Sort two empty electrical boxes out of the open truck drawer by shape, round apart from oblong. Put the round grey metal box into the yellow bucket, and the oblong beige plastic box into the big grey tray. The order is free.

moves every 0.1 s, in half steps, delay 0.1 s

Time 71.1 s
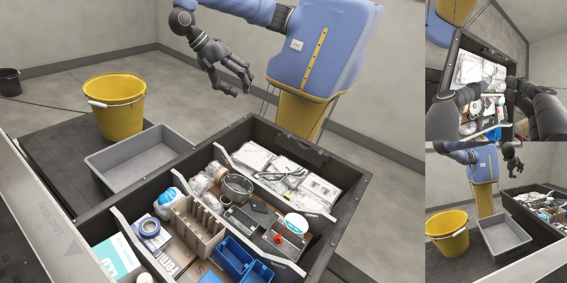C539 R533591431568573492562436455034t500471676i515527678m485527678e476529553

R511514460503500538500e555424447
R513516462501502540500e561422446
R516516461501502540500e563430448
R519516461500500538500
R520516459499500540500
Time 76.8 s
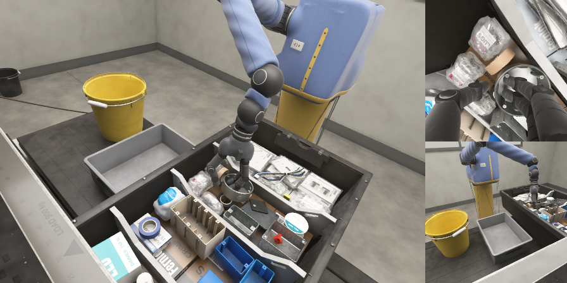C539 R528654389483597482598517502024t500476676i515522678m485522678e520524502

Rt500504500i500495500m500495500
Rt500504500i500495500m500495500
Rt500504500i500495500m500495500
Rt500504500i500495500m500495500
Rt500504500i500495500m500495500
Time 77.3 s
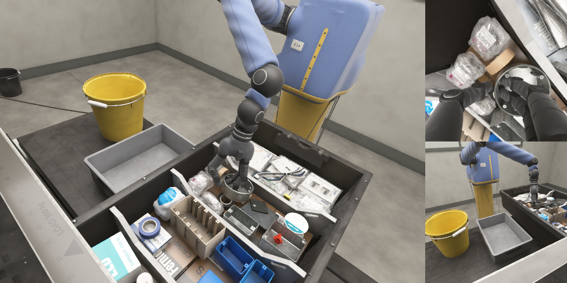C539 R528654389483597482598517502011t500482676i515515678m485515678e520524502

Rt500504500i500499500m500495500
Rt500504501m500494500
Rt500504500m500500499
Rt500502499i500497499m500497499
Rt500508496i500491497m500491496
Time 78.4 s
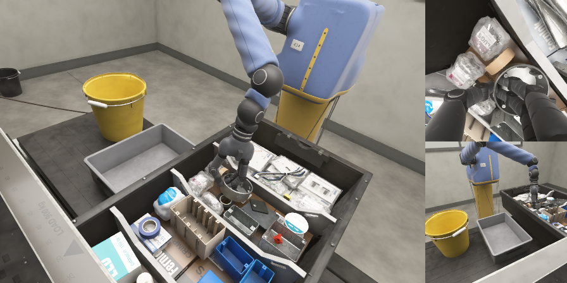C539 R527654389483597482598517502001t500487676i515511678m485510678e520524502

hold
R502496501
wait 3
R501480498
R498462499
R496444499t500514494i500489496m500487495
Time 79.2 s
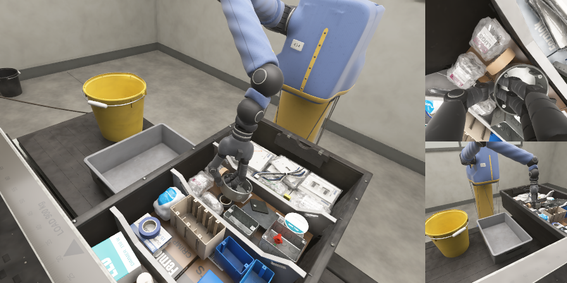C539 R527652389483597482598518502001t500488676i515511678m485511678e520522503

R496434502t500512494i500490496
R495418503t500514494i500487495m500484493
R495412506t500515493i500485494m500482492e510456513
R497416507t500517492i500484493m500480491e512456514
R497430507
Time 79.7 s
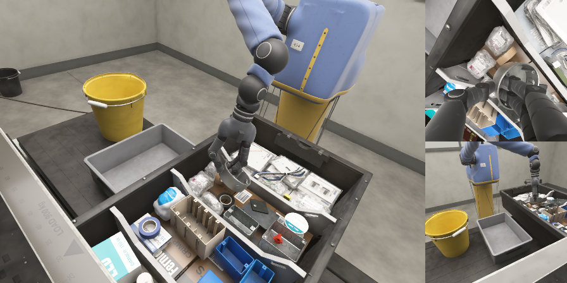C539 R525633390483597482598518502000t500489675i515511678m485511679e521510508

R499448504m500481491
R499462502
R502482501
R502492501
hold
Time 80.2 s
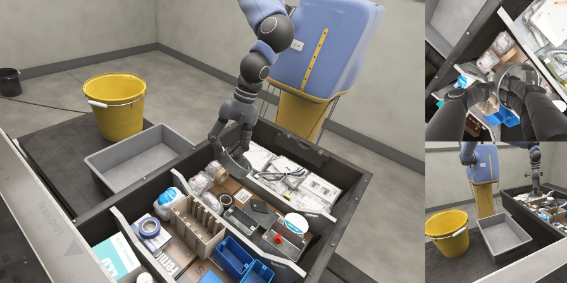C539 R524623390483597482598518502000t500489675i515511678m485511679e521506510

hold
R495476509
R485456519
R469438532
R458434546e476464542
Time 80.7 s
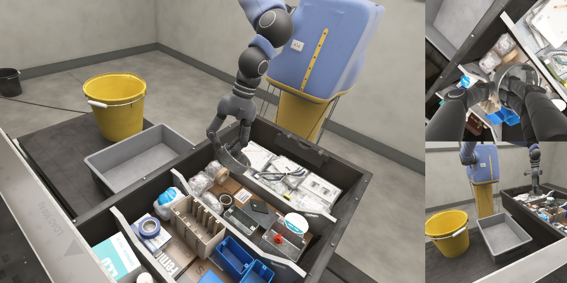C539 R521617393483597482598518502000t500489675i515511678m485511679e518502515

R441440560501500498500e466464555
R435456571e455474562
R429476576504500498500e449486564
R427488578e447492563
R428494580e447496565
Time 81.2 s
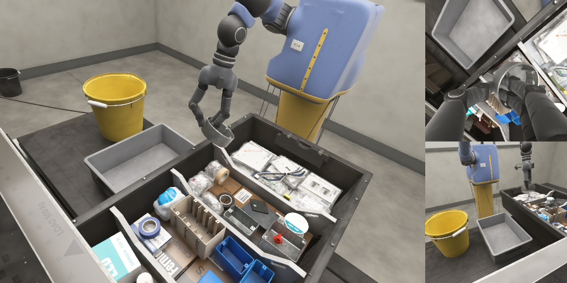C539 R503607411483597483598517503000t500489675i515511678m485511679e506493534

R430494580501502498500e450498565
R428492580504502498500e455498566
R428490580e457500566
R428492580e446518570
R428494580503500500500t500516492i500484492m500480490e440532572
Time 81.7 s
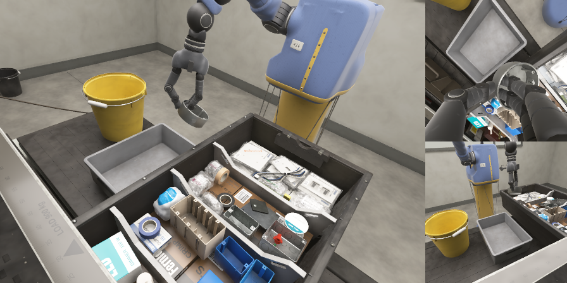C539 R483606433484598485599516502000t500489675i515511678m485511679e493492555

R428494580504500498500e450524568
R429492579e462512567
R432490579e470506566
R430492580503502500500e473506566
R428492580504502498500e474508564
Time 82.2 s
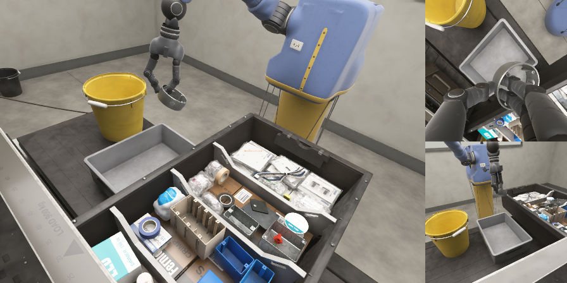C539 R463605455485598486599515502000t500489675i515511678m485511679e483495575

R428490580e475510562
R428494580e478512559
R428492580501500498500
R429490579e470534560
R428490580504502498500e471538559
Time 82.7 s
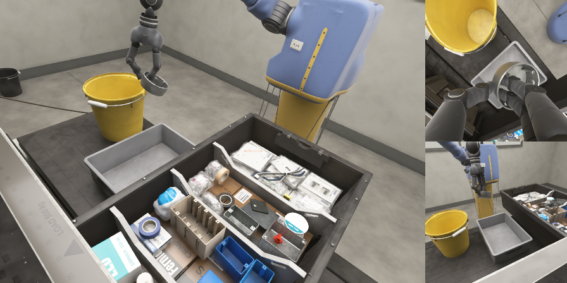C539 R443604477486598488599514502000t500489675i515511678m485511679e476498595

R428494580e480528551
R429492579e487516548
R430490580503500500500e490514548
R429494582503500500500e490514541
R429508579503502500500e490520535
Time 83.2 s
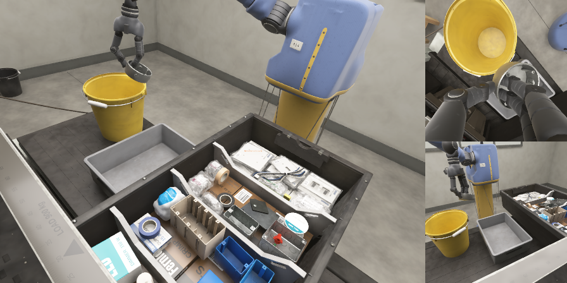C539 R423603498488599490599513502000t500489675i515511678m485511679e473503610

R430522574503502500500e487526528
R437546565504500498500e483536517
R450568552504500498500e478548508
R467588535503500497500e469572503
R482598519503500497500e468576495
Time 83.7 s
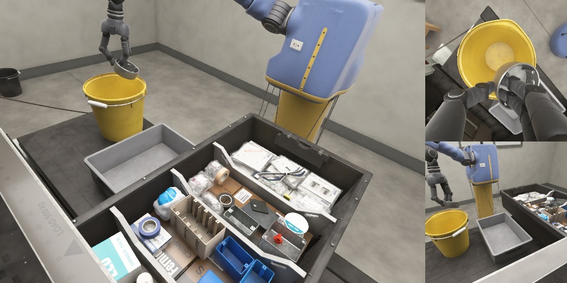C539 R405616516490599493599510502000t500489675i515511678m485511679e468513616

R491604508503500497500e474566484
R497602500503500497500e480556477
R500604500e481558472
R500606500501500498500e483558471
R498606499501500496500e484560469
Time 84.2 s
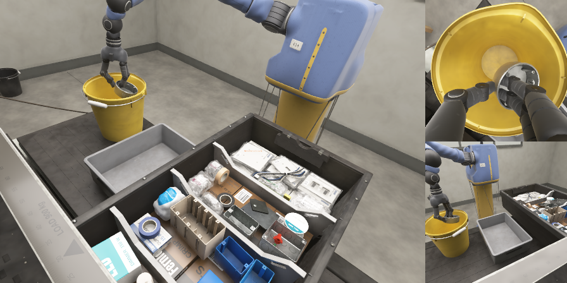C539 R403646517493600495600507502000t500489675i515511678m485511679e463528611

R498604499501500496500e485562467
R498606499e486564463
R498602499501500498500t500515493m500479489e488566464
R500596500503500497500e486588473
R499588502e486604486
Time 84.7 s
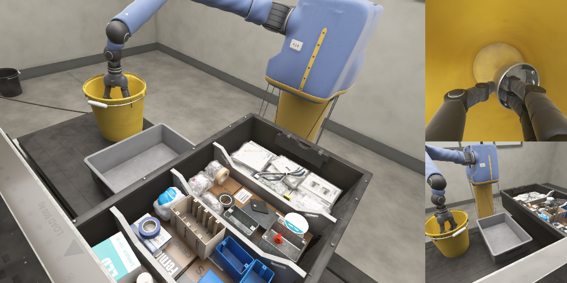C539 R401675517496600497600504502000t500488675i515511678m485511678e459545604

R500572503498500499500e490590497
R500550503498500499500e495568493
R504536501
R506530499
R504526498
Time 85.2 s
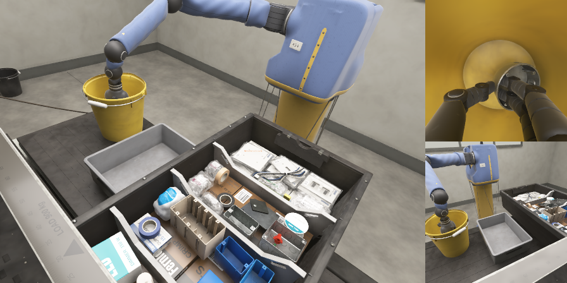C539 R401692518498600498600502502000t500488675i515511678m485510678e458560603

R503526500
R503516500t500517493i500486494m500481491
hold
hold
Rt500516492i500489495m500484492
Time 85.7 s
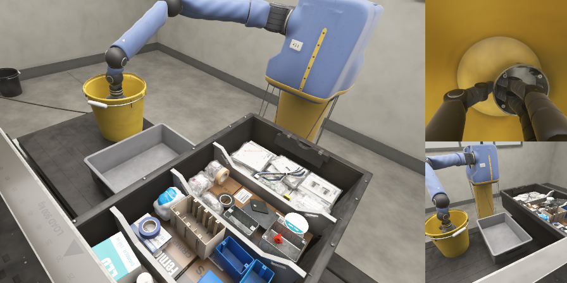C539 R401697517498600498600502502000t500487676i515509677m485509677e458563602

R503496503499500502500t500513495i500492497m500487494
hold
Rt500506497i500496498m500493497
Rt500501500i500499500m500499500
Rt500499500i500501500m500501500
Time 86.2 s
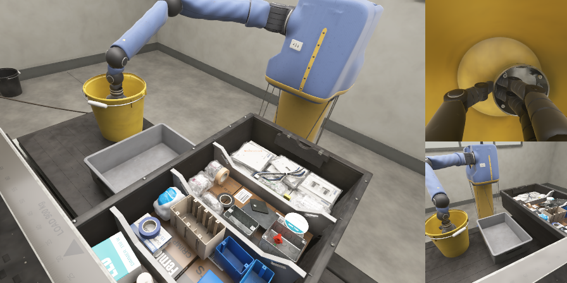C539 R401697517498600497600502502001t500486677i515510677m485509678e458563603

Rt500498500i500502500m500503500
Rt500497499i500504499m500504499
Rt500493499i500509500m500510500
Rt500486499i500515500m500515500
Rt500490500i500513501m500513501
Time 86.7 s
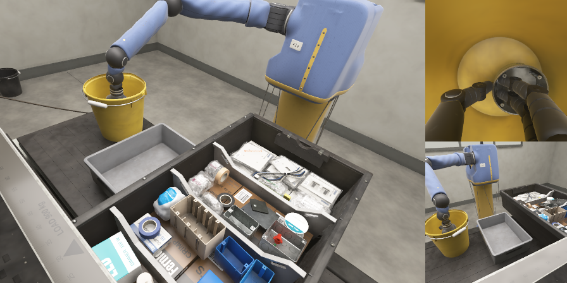C539 R401697517497600497600503502014t500479676i515516677m485516677e458563603

hold
Rm500504500
Rm500502500
hold
hold
R503474500
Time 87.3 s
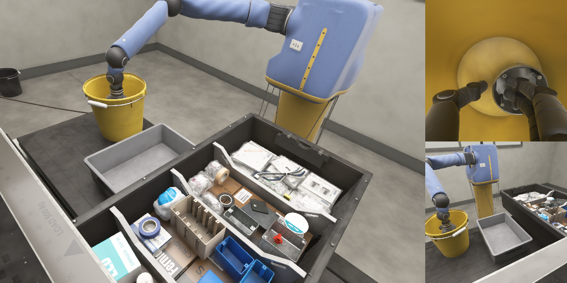C539 R401697517497600497600503502033t500471676i515527678m485527678e458563603

R503448500
R504422501
R506404499
R504394501500500503500e504450511
R504388501499500504500
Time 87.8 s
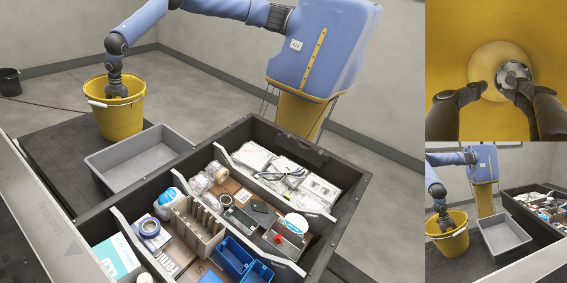C539 R401677517496600496600504502033t500471676i515527678m485527678e458552608

R503386500
R504388501499500502500
R504388501497500503500
R504386501499502504500e508454509
R504384501499502504500e509452502
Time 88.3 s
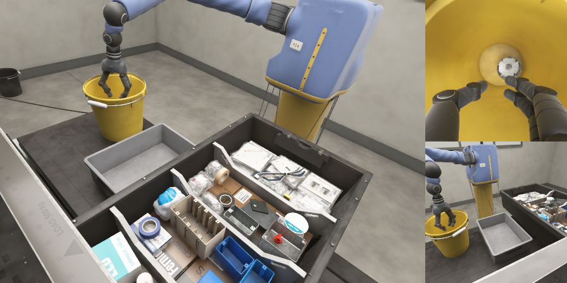C539 R401647518492600494600508502033t500471676i515527678m485527678e460539616

R505384497e512452502
R507388498499502502500e511456499
R510392490499504502500t500495500i500505500m500504500e512454489
R521398471498514499500t500487500i500513500m500513500e518438468
R534412451500522497500t500480500i500521500m500521500e524424445
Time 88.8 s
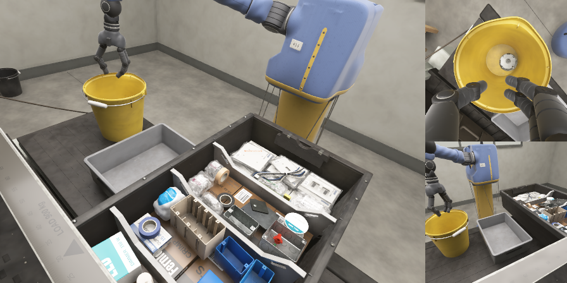C539 R403619515491599492600509496043t500466677i515532678m485531678e464524616

R544436435499530494500t500475500i500525500m500526500e520444434
R550462428499534492500t500478500i500522500m500522500e516462426
R549486429499536489500e513476426
R549494429499536489500i500507500e509492428
R549496429498536490500e505504430
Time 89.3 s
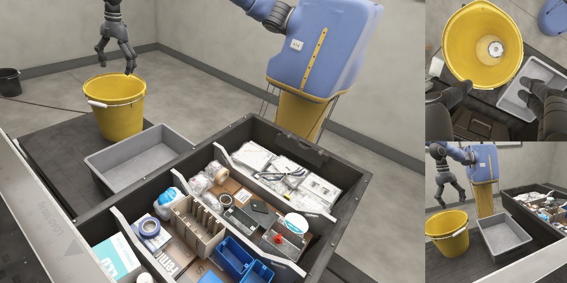C539 R415610496496600494594502466098t500439677i515559678m485559678e469513599

R549496429498534490500e512494430
R552496429499534489500m500501500e514496432
R553494427499534489500e510508433
R552496429498534490500e506516438
R548498431498534490500e513502439
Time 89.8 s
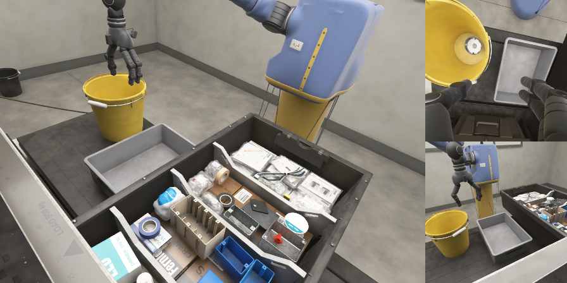C539 R428610476503600493577493437100t500438677i515560678m485560678e472512582

R548498431498534490500e515502440
R550494428498536490500e511514442
R552498429498536490500e507526444
R550498428497536487500e508524445
R549498429497534487500e515510446
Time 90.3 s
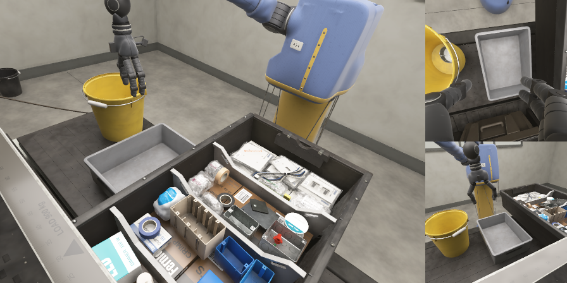C539 R440610457510599489551486415100t500438677i515560678m485560678e475513568

R549496429498534490500e517510447
R554496430498534490500e511522448
R552498429498536490500e508530452
R549496429498536490500
R550498432498534490500
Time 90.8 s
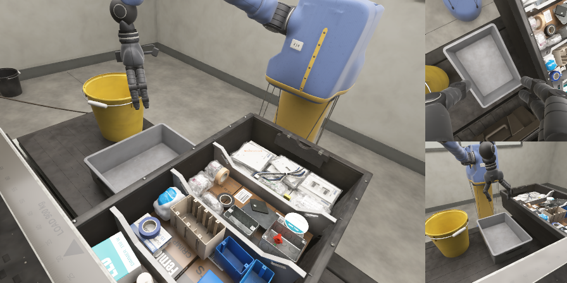C539 R453610437515598484519481404100t500438677i515560678m485560678e479517556

R552498429496534489500
R552498429496536489500
R551498430498536490500
R551498430499534489500e520526449
R552496429498534490500
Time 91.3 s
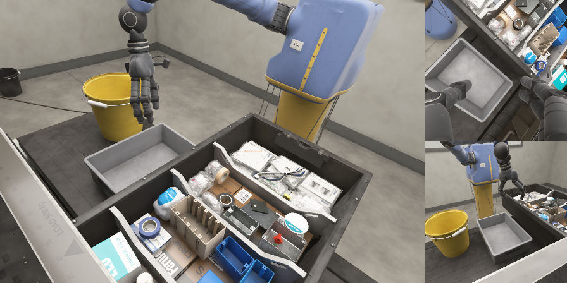C539 R465610417518596477485479403100t500438677i515560678m485560678e482524544

R552496429498534490500
R552498432498534490500
R550498432498536490500
R551500430496536489500
R550498428496534489500e530526447
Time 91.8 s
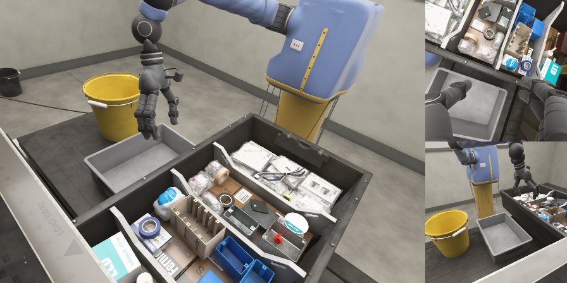C539 R478610398518594470452481414100t500438677i515560678m485560678e487531532

R555506421499534489500
R558512418500532490500
R559526414500528490500
R552536416502522491500
R543544424503514493500e592536405
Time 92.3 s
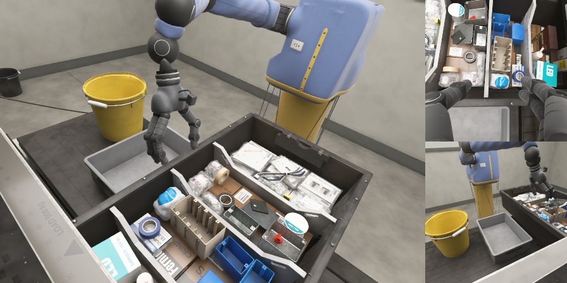C539 R492616375519592466429489430100t500438677i515560678m485560678e502539512

R538550433505506494500e610528401
R531546443504502495500e616530406
R527542450503500497500e617546412
R522538456503498500500e616560419
R520532465503498500500
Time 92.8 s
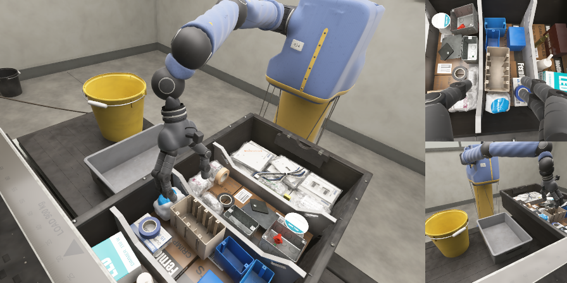C539 R499629359524592470427497432100t500438677i515560678m485560678e530547489

R520524472501498498500
R513514487500498500500
hold
hold
hold
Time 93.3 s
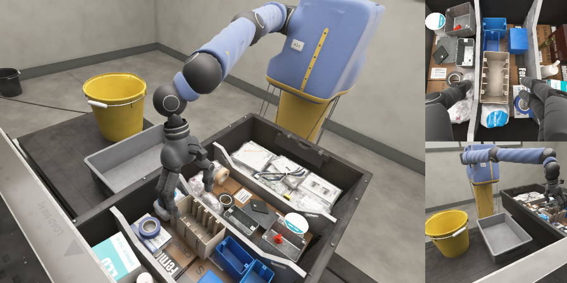C539 R501633355525593472428498430100t500438677i515560678m485560678e539554484

R509514502e492510504
R514532498e485512503
R518546497e498530499
R518550494e514550488
R522548492e526558487
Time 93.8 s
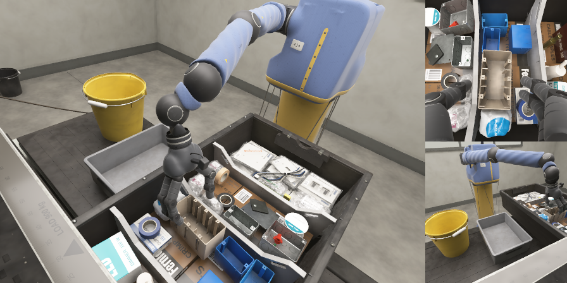C539 R504642353525593472428498431100t500438677i515560678m485560678e538557484

R518540494e523554488
R515532494e522550489
R513524497
R509512502
hold
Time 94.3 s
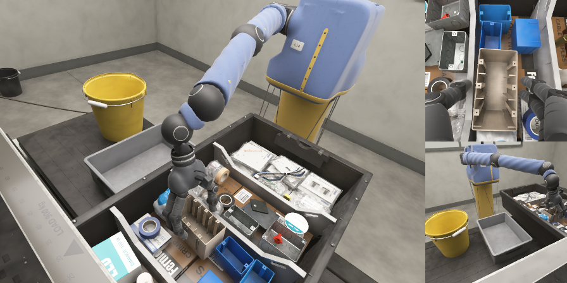C539 R506651350525593472428498431100t500438677i515560678m485560678e541565482

hold
Rt500505500i500496500m500496500
Rt500512500i500488500m500488500
Rt500512500
Rt500497500i500488500m500488500
Rt500496500i500495500m500495500
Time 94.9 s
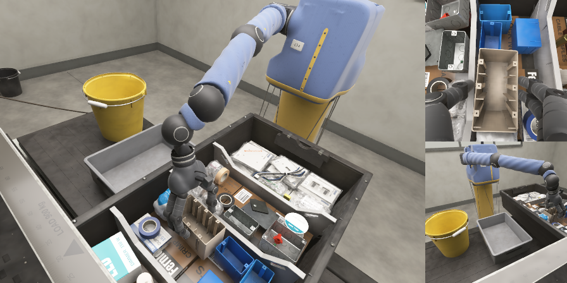C539 R506651351525593472428498431084t500444677i515550678m485550678e541565482

R503498505t500502500i500498500m500498500
Rt500515499i500491499m500491499
Rt500524498i500485498m500485498
Rt500525497i500484497m500484497
Rt500527496i500485497m500484497
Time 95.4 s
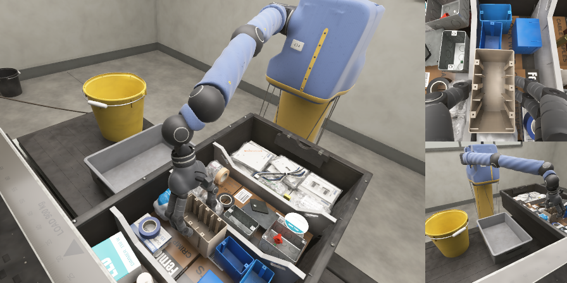C539 R506651351525593472428498430074t500445677i515541678m485542678e541565482

hold
hold
R499480504e496496505
R499462504e491480505
R499442504
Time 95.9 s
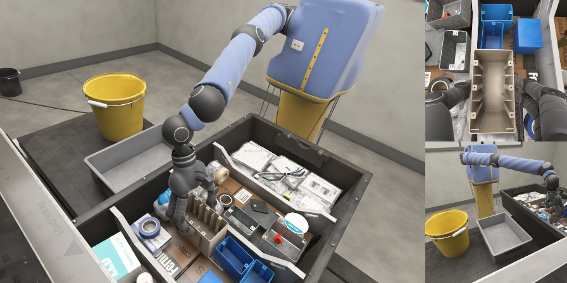C539 R506649350525593472429498430072t500447676i515541677m485542678e540561483

R505434509
R506422512t500524497i500483497m500484497
R503414515
R500420516
R500432516
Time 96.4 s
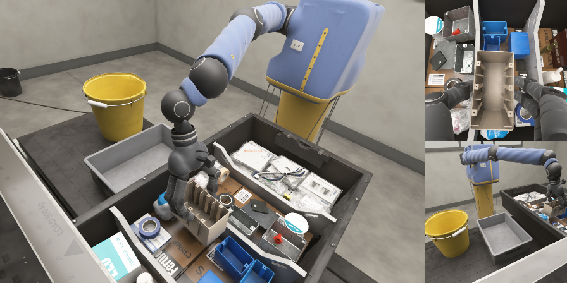C539 R506630352524593471428497431072t500447676i515542678m485542678e538547485

R500452513
R502464510
R504482508
hold
hold
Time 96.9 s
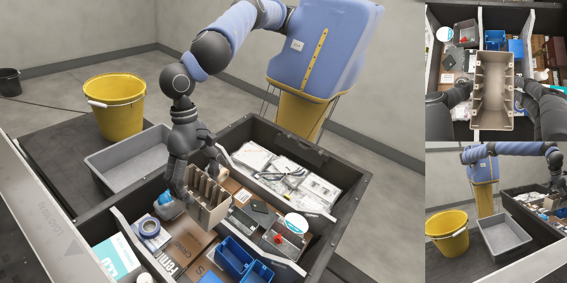C539 R505620353524593471428498431072t500447676i515542678m485542678e537542486

hold
R501480518
R494462533e470466522
R480442553e454452535
R472440570e445456543
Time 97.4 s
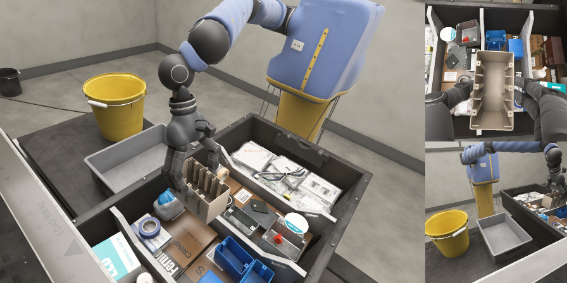C539 R503614359524593471428497431072t500447676i515542678m485542678e530533493

R459448583e429462556
R452466592e418474567
R445484597e414486572
R442494597e417486577
R444498596e427488575
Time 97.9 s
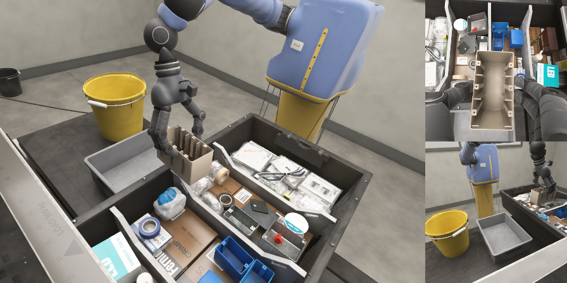C539 R489605382524592470428496431072t500447676i515542678m485542678e504522516

R446498595e435490574
R445494594
R444494596
R443494593
R443496593e459496567
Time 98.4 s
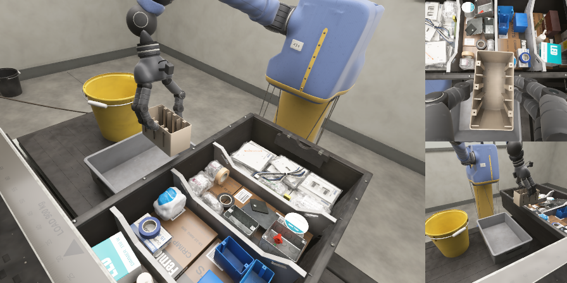C539 R473605407524592470428497431072t500447676i515542678m485542678e485519541

R443500593e462496567
R444506591e462504567
R448526587e464516561
R452548579e465528556
R463570562e469542539
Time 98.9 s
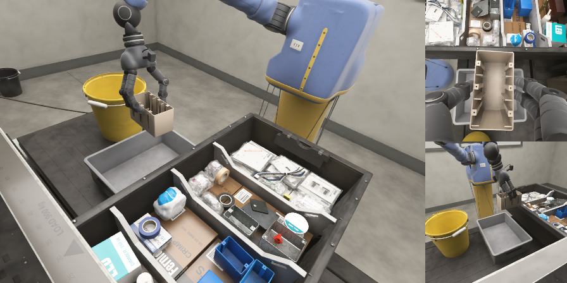C539 R458611431524593471428497431072t500447676i515542678m485542678e474521563

R475586544e472552526
R487600526e477560510
R496604512e483562496
R501606506e486564489
R503606503e488566486
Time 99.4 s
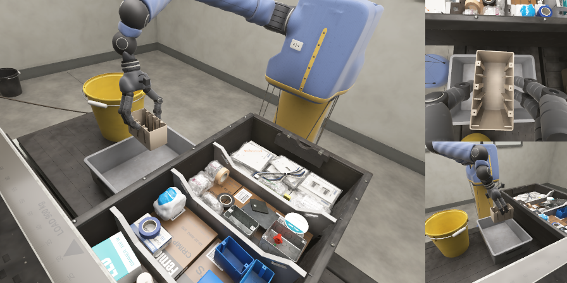C539 R454638438525593471428498431072t500447676i515542678m485542678e468535567

R503608503e491570482
R502606501e494568482
R502608501e496570479
R503602500e498566480
R504592501e501562480
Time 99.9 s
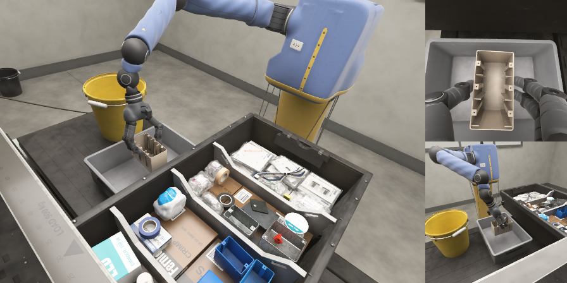C539 R454668438525593472428498430072t500447676i515542678m485542678e467551564

R504576501e501552483
R503556503e504546485
R502540501e503534487
R502530501
R501518498
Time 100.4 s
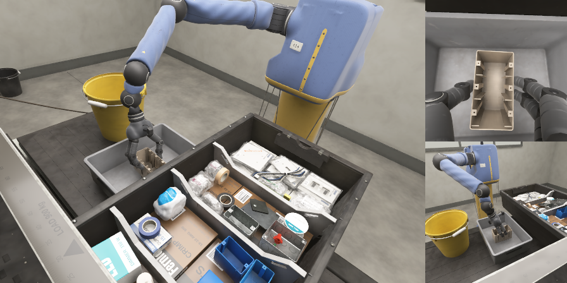C539 R453683438525592471428498431072t500447676i515542678m485542678e467560561

R506516502502500501500
hold
hold
hold
Rt500512499i500491499m500491499
Rt500500501i500499500m500499500
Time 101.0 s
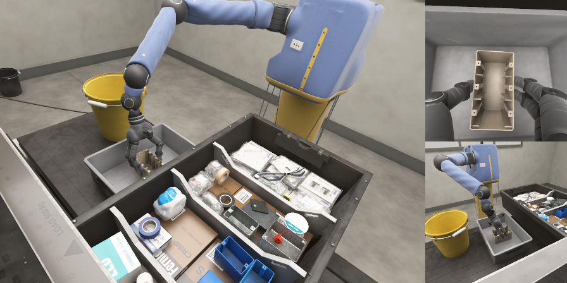C539 R454685438525593472428498431072t500448676i515542678m485542678e467561560

Rt500498500i500501500m500501500
R504500501t500497500i500502500m500502500
Rt500497500i500503500m500504500
Rt500493500i500512500m500512500
Rt500490500i500516500m500516500
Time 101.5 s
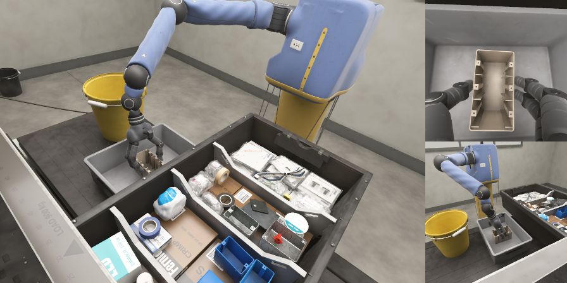C539 R454686438524593472428498431083t500442677i515547678m485548678e467562561

Rt500494500
R503496500t500499500m500507500
hold
hold
hold
R504486501
